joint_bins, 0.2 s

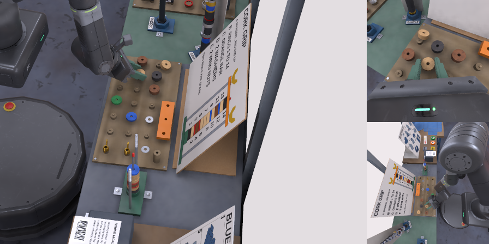R joints 17 60 110 117 40 12, 485 31 25, 57 42 -71, 59 -80 0, 31. Torso joints 485. Base. Camera 753 -1185 1402, -6 61 -79, 98 18 7

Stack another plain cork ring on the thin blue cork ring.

128 126 129 127 127 130 61 128 128 128 128
